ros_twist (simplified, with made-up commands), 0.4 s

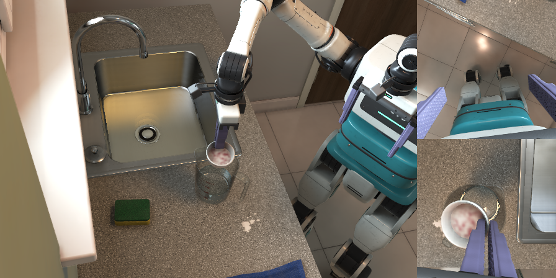R 497 -306 1108, 4 4 -100, -67 -74 -5, 6. L 305 -16 1247, 0 0 -100, 0 -100 0, 128. Camera 1164 131 2101, -51 -36 -78, -68 73 11

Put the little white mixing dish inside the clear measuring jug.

right_twist: {linear: {x: 0.000, y: 0.000, z: -0.080}, angular: {x: 0.00, y: 0.00, z: 0.00}}
right_gripper: {position: 0.000}
left_twist: {linear: {x: 0.000, y: 0.000, z: 0.000}, angular: {x: 0.00, y: 0.00, z: 0.00}}
left_gripper: {position: 0.128}
